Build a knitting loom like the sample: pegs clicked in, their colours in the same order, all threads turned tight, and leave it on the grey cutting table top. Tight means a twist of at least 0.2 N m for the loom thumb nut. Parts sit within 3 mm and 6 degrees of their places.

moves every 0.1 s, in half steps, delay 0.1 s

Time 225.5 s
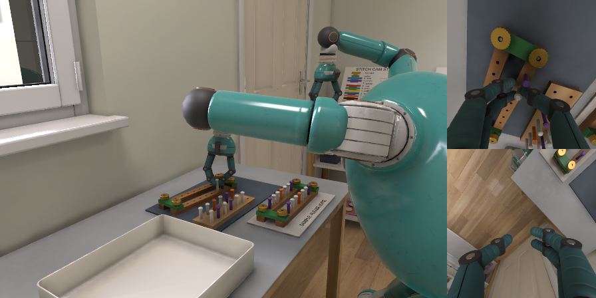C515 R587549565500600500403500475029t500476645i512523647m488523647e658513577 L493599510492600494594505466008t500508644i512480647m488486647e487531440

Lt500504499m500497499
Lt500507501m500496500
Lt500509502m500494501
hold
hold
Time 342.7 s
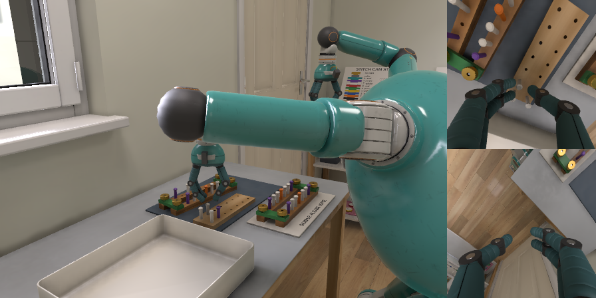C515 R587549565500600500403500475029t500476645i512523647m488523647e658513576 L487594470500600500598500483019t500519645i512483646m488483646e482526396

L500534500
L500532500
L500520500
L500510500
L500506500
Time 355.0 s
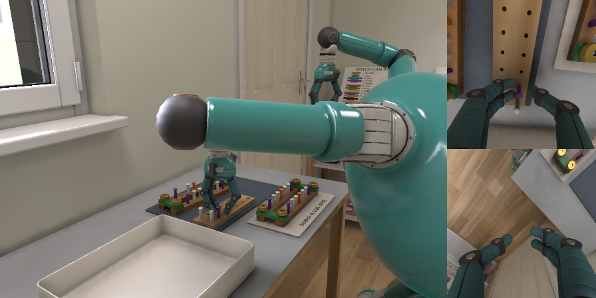C515 R587549565500600500403500475029t500476645i512523647m488523647e658514577 L495600465500600500587500450019t500519646i512483647m488483647e482529392

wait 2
Lt500493500m500505500
hold
Lt500493499m500506499
Lt500492498m500506498
L500502500m500506498
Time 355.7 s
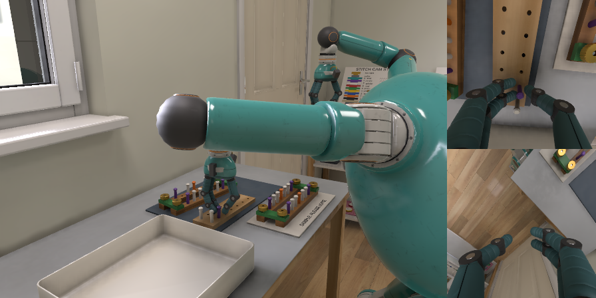C515 R587549565500600500403500475029t500476645i512523647m488523647e658514577 L495600465500600500587500450009t500511645i512483647m488488646e482529392

Lt500494499m500506499
Lt500493498
Lt500492498m500507498
Lt500491497m500508497
Lt500492496
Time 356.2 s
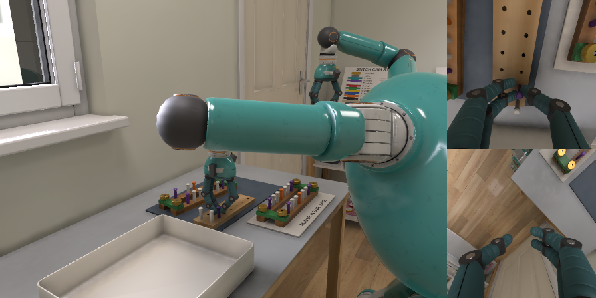C515 R587549565500600500403500475029t500476645i512523647m488523647e658514577 L495601465500600500587500450003t500506645i512483647m488489647e482529392

L500500500
Lt500495496
L500498500
L500488500
L500472500
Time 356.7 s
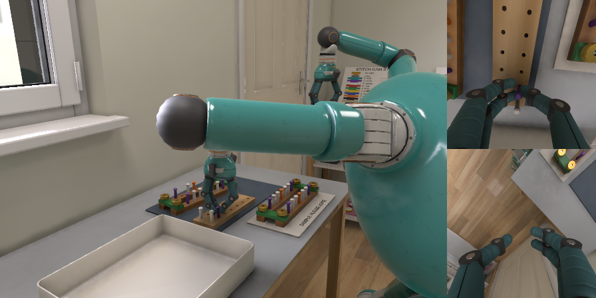C515 R587549565500600500403500475029t500476645i512523647m488523647e658514577 L495600464500600500587500450003t500506644i512483647m488488647e483528392

L500450500
L499434506
L495444538
L492464571498500502500
L488482592497500507500e491492596
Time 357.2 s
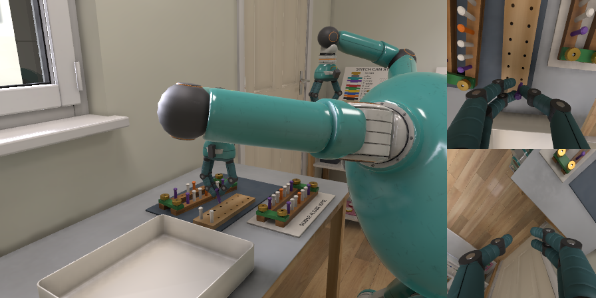C515 R587549565500600500403500475029t500476645i512523647m488523647e658514577 L494587470500600500587500450003t500505643i512483647m488488647e482524399

L486494603497500507500
L486500605499500506500
L486502605499500506500
L486500605500500508500
L487500607500500508500
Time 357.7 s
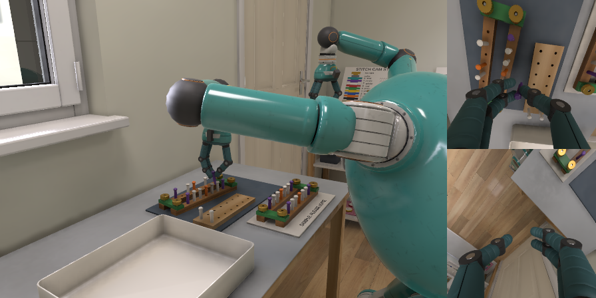C515 R587549565501600500403501475029t500476645i512523647m488523647e658513577 L490585498494600498587504450003t500505643i512483647m488488647e484525429

L486500605499500506500
L487504598499500506500
L492522571501500506500
L494540540
L495536515
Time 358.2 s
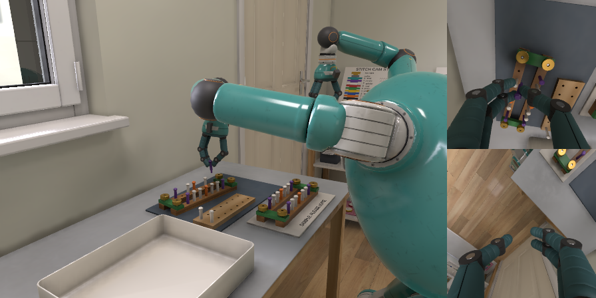C515 R587549565500600500403500475029t500476645i512523647m488523647e658513577 L487589522490599496586507450003t500505643i512483647m488488647e492529451

L498522502
L500510500
L500504500500500502500
hold
hold
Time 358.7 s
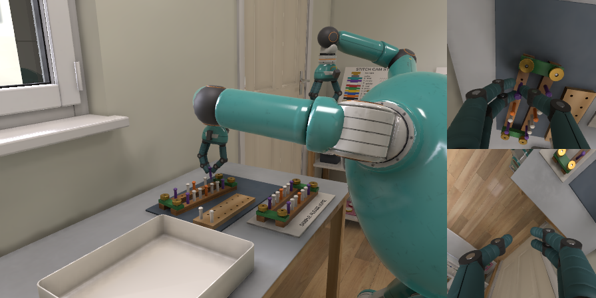C515 R587549565500600500403500475029t500476645i512523647m488523647e658513577 L487593523489599497586508450003t500505643i512483647m488488647e492531451

hold
L500510500500500508500
L502520500499500515500
L504520499
L502512500
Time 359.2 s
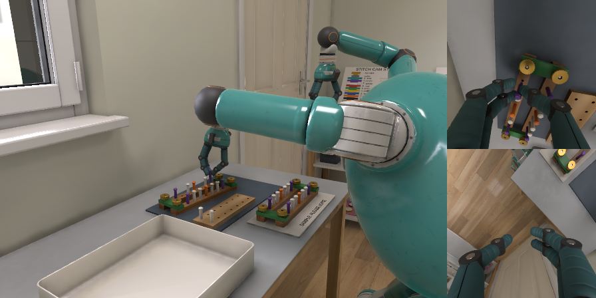C515 R587549565500600500403500475029t500476645i512523647m488523647e658513577 L487596523482598496586514450003t500505643i512483647m488488647e493531451

L500508500
hold
hold
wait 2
L498504498
L498506498
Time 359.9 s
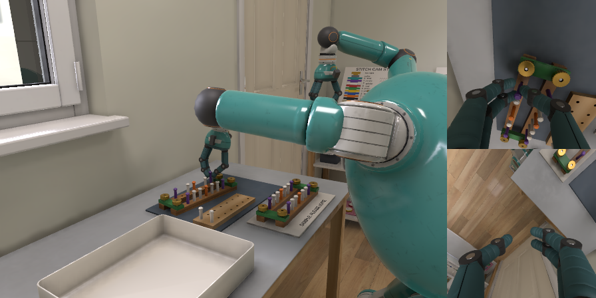C515 R587549565500600500403500475029t500476645i512523647m488523647e658513577 L487597523482598496586513450003t500505643i512483647m488488647e492532451

L500508498
L500508500
hold
hold
hold
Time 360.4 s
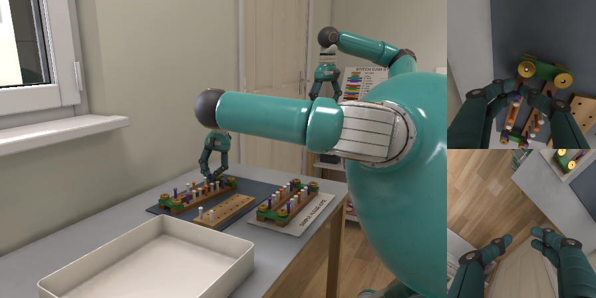C515 R587549565500600500403500475029t500476645i512523647m488523647e658513577 L487598523482598496586514450002t500505643i512483647m488488647e492533451

L500506498
L500508498
L500510500
L500510500
hold
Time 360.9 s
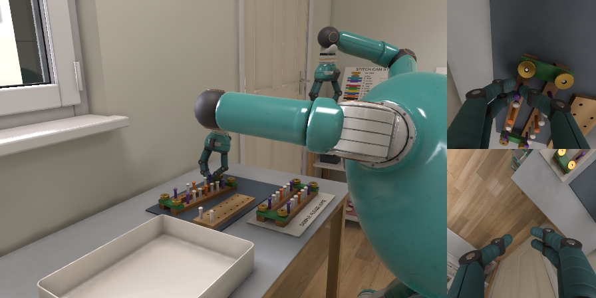C515 R587549565500600500403500475029t500476645i512523647m488523647e658513577 L487599523482598497586514450002t500504643i512483647m488488647e492533451

hold
Lt500505500i500496500m500497500
Lt500504499
Lt500504499m500497499
Lt500505499m500497499
Lt500508502m500496500
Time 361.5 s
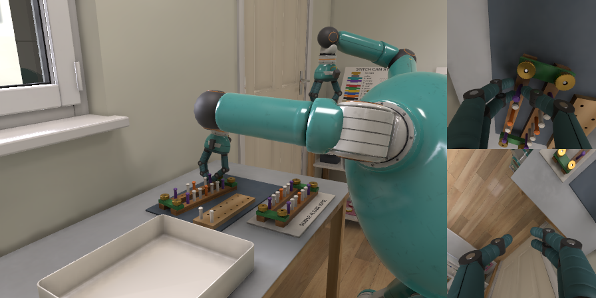C515 R587549565500600500403500475029t500476645i512523647m488523647e658514577 L487600523482598496586513450009t500508641i512479647m488485646e492533451

Lt500509504m500495501
Lm500495501
Lt500504502m500497500
hold
hold
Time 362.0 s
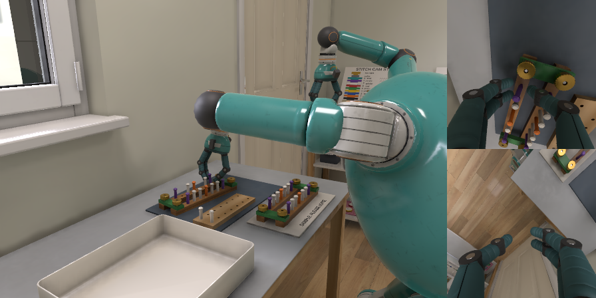C515 R587549565500600500403500475029t500476645i512523647m488523647e658513577 L487600523482598496586513450022t500518645i512479647m488479647e492533451

L500486500502500491500t500502500i500502500m500502500
L498470500503500483500
L492460500504500479500
L488458502505500476500
L475474507503500485500
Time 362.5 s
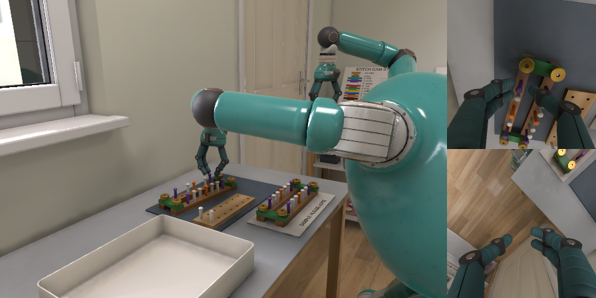C515 R587549565500600500403500475029t500476645i512523647m488523647e658513577 L486592523497600500587502450022t500520645i512481647m488481647e491532449

L465494509
L473506509
L487512505500500500500
L498512502
L502508502
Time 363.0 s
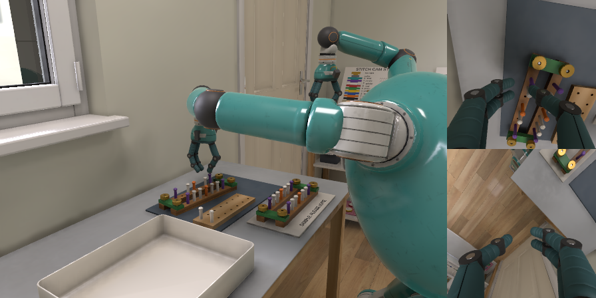C515 R587549565500600500403500475029t500476645i512523647m488523647e658513577 L480593525500600500587500450022t500520645i512481647m488481647e492533452

L504510501
L504512499t500501501
L502514498
L501516496
L502518498t500504502
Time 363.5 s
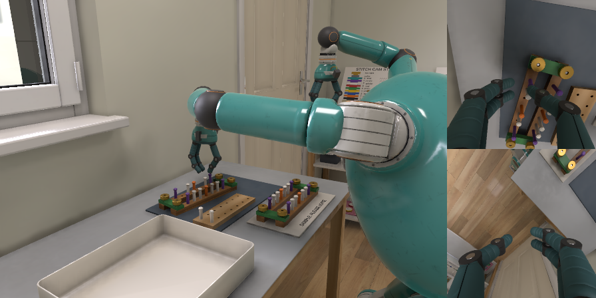C515 R588549565500600500403500475029t500476645i512523647m488523647e658513577 L481593525500600500587500450019t500517644i512481647m488481647e492533451

L500520498
Lt500505503
Lt500505503
Lt500505502
hold
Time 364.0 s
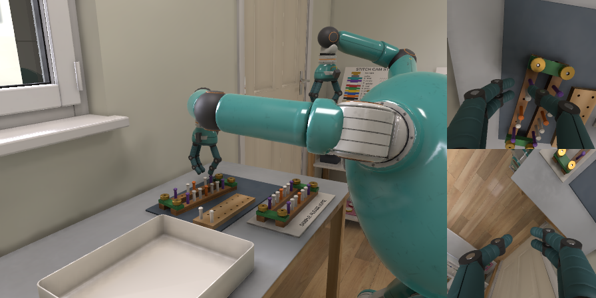C515 R588549565500600500403500475029t500476645i512523647m488523647e658513577 L481594525500600500587500450021t500519646i512481647m488481647e492534451

hold
L500496492t500501501i500501500
L502480479500498500500i500502500m500501500
L502478449500492500500t500499500e472476444
L502488418500486500500t500498499
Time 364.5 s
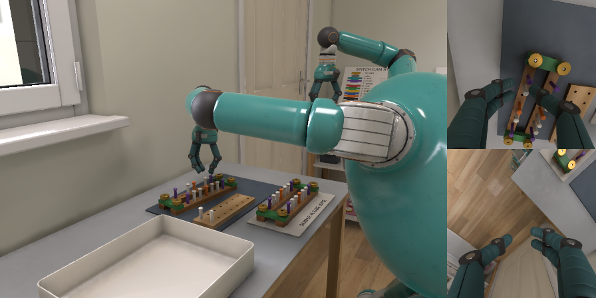C515 R587549565500600500403500475029t500476645i512523647m488523647e658514577 L482591520500600500588500453021t500520646i512482647m488482647e489531445

L501498404500484500500
L503500402500484500500
L502500400500482498500
L502500400500482498500
L502502400500484498500
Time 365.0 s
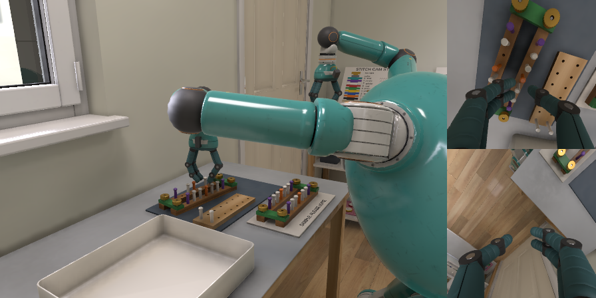C515 R587549565500600500403500475029t500476645i512523647m488523647e658513577 L482591492500600501595501467019t500519645i512483647m488482647e481529418

L502500400500484498500
L503500402498484498500
L502500408498484500500e511486412
L502506428500488500500e513488432
L502512451500492498500e511492453
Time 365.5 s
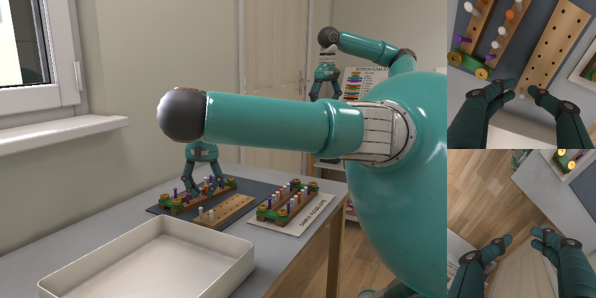C515 R587549565500600500403500475029t500476645i512523647m488523647e658513576 L483591467499600501598501481019t500519645i512483647m488482647e483526393

L501514473e505502474
L498508492
L500506500
hold
L500502500
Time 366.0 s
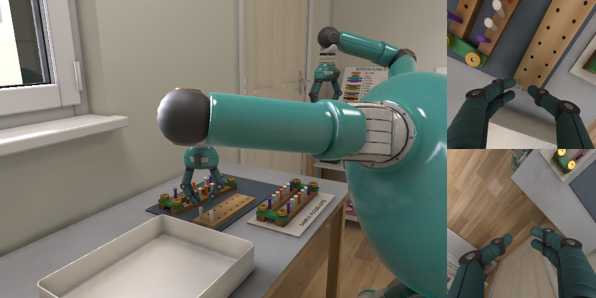C515 R587549565500600500403500475029t500476645i512523647m488523647e658513577 L483594464500600500598500483019t500519645i512483647m488482647e483526390

hold
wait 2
L498518500
L496534501
L498532500
L500522500
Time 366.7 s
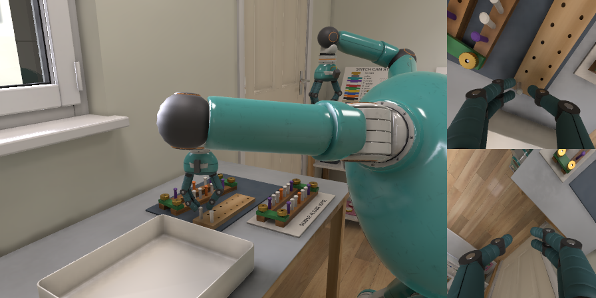C515 R587549565500600500403500475029t500476645i512523647m488523647e658513577 L482599464500600500598500483019t500519645i512483647m488482647e483529390

hold
L500504500
hold
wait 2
L500500502
hold
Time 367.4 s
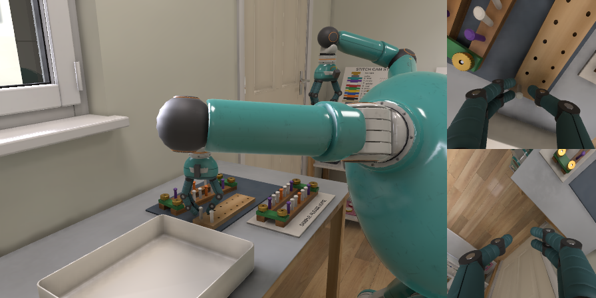C515 R587549565500600500403500475029t500476645i512523647m488523647e658513577 L482600464500600500598500483019t500519645i512483647m488482647e483529390

hold
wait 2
Lt500494500m500505500
hold
Lt500494500m500505500
Lt500493499m500506499
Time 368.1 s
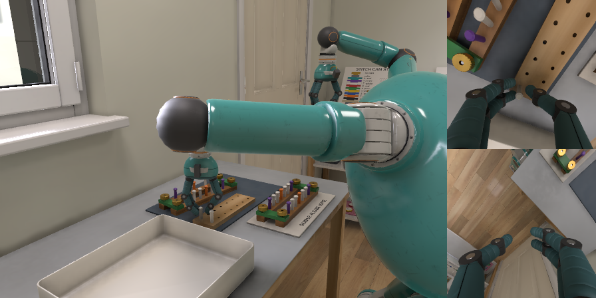C515 R587549565500600500403500475029t500476645i512523647m488523647e658513577 L482600464500600500598500483012t500513645i512483647m488486647e483529391

Lt500493499m500506499
Lt500494499m500506498
Lt500494498m500507498
Lt500492497m500508497
Lt500491496
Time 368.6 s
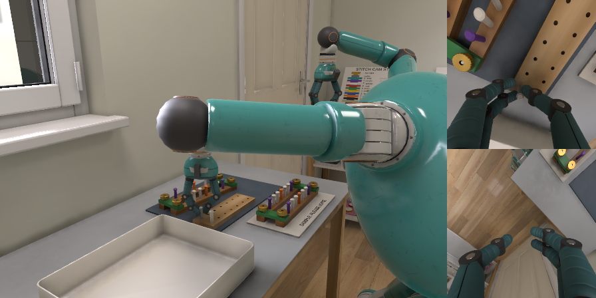C515 R587549565500600500403500475029t500476645i512523647m488523647e658513577 L482600464500600500598500483004t500507645i512483647m488489646e483529391

Lt500491496
Lt500491496
Lt500492496m500508497
L500498502
L500486502
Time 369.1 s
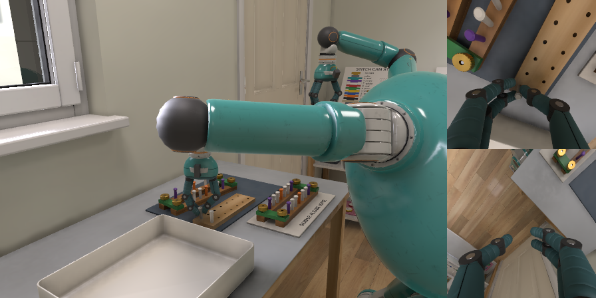C515 R587549565500600500403500475029t500476645i512523647m488523647e658513577 L482600464500600500598500483003t500505644i512483647m488488647e483529391

L498472502
L498448502
L497432507
L483444538499510504500
L468466572498520509500e489490576
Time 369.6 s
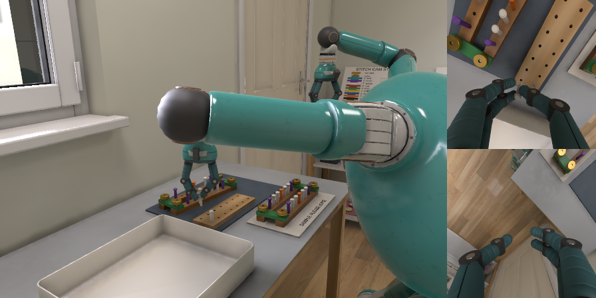C515 R588549565500600500403500475029t500476645i512523647m488523647e658513577 L481587468499600500598501480002t500504644i512483647m488488647e483525393

L459486592496526509500e489494598
L457496599494528509500
L455500599494528511500
L456504597496526511500
L466520574498520509500
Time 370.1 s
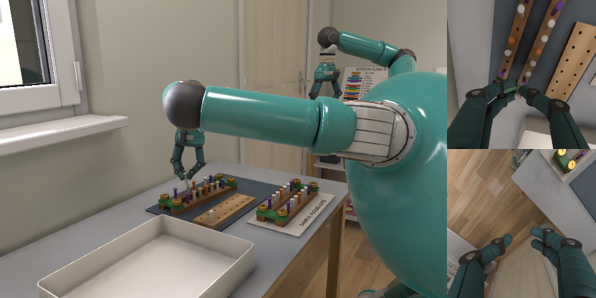C515 R587549565501600500403500475029t500476645i512523647m488523647e658513577 L469586494490599497589507456002t500504644i512483647m488488647e482526422

L477536547499514506500
L490536520
L497524505500502502500
L500512500
hold
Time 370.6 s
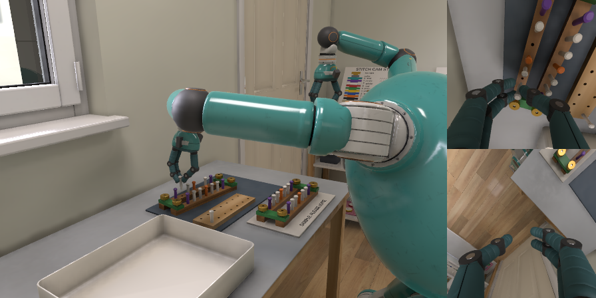C515 R587549565500600500403500475029t500476645i512523647m488523647e658513577 L466593500487599497586509450002t500504644i512483647m488488647e483530429

L500502500
hold
hold
hold
L502512502497500505500
L505520503493500507500
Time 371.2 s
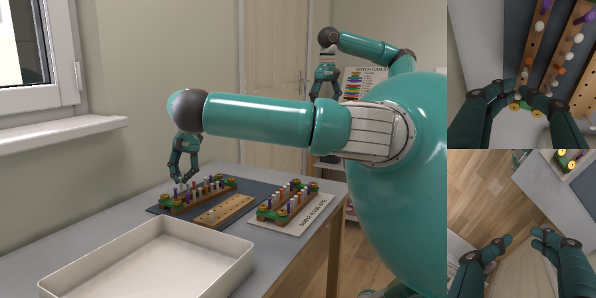C515 R587549565500600500403500475029t500476645i512523647m488523647e658513577 L466594500486599496586510450002t500504644i512483647m488488647e483530429

L504518501495500505500
L500512500
hold
L500502500
hold
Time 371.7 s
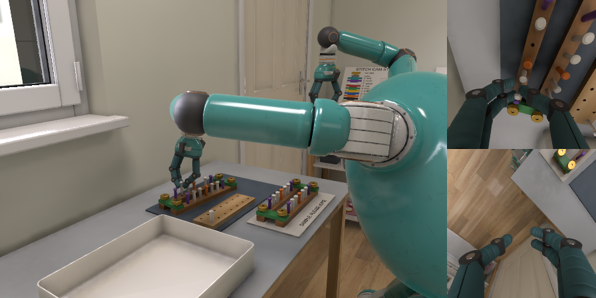C515 R587549565500600500403500475029t500476645i512523647m488523647e658513576 L466597501484598494586511450002t500504644i512483647m488488647e483532431

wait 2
L500504500
L500506500
L500508500
L500506500
hold
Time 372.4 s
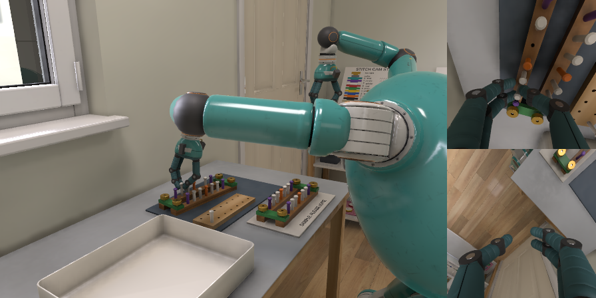C515 R587549565500600500403500475029t500476645i512523647m488523647e658513576 L466598501484598494586511450002t500504643i512483647m488488647e483532431

hold
L502506500
L500508500
L500510500
L500510498
